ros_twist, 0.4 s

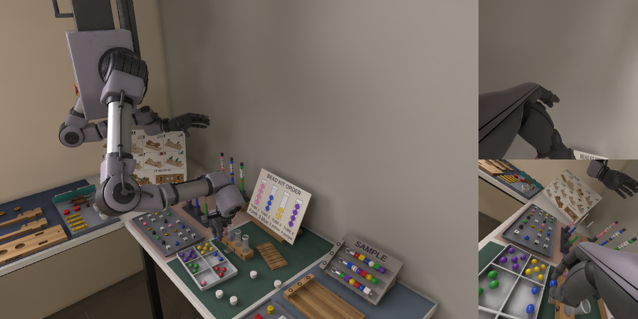R 244 -319 844, 0 0 -100, 7 100 0, 2, tips 14 34 125, 21 58 126, 5 44 68, -11 40 60, -27 38 55. L 344 107 1104, 40 -89 -22, -88 -31 -37, 96, tips 15 12 123, 26 -105 124, 5 -106 125, -16 -106 121, -40 -102 103. Base. Camera -98 -1221 1560, 39 82 -41, 90 -44 -3

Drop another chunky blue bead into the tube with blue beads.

right_twist: {linear: {x: 0.139, y: 0.072, z: 0.037}, angular: {x: 0.00, y: 0.00, z: 0.00}}
right_gripper: {position: 0.000}
right_thumb: {thumb_x: 0.000, thumb_y: 0.000, thumb_z: 0.000}
right_index: {index_x: 0.000, index_y: 0.000, index_z: 0.000}
right_middle: {middle_x: 0.000, middle_y: 0.000, middle_z: -0.008}
right_ring: {ring_x: 0.000, ring_y: 0.002, ring_z: -0.004}
right_little: {little_x: 0.000, little_y: 0.003, little_z: -0.004}
left_twist: {linear: {x: 0.000, y: 0.000, z: 0.000}, angular: {x: 0.00, y: 0.00, z: 0.00}}
left_gripper: {position: 0.096}
left_thumb: {thumb_x: 0.000, thumb_y: 0.000, thumb_z: 0.000}
left_index: {index_x: 0.000, index_y: 0.000, index_z: 0.000}
left_middle: {middle_x: 0.000, middle_y: 0.000, middle_z: 0.000}
left_ring: {ring_x: 0.000, ring_y: 0.000, ring_z: 0.000}
left_little: {little_x: 0.000, little_y: 0.000, little_z: 0.000}
cmd_vel: {linear: {x: 0.000, y: 0.000}, angular: {z: 0.000}}
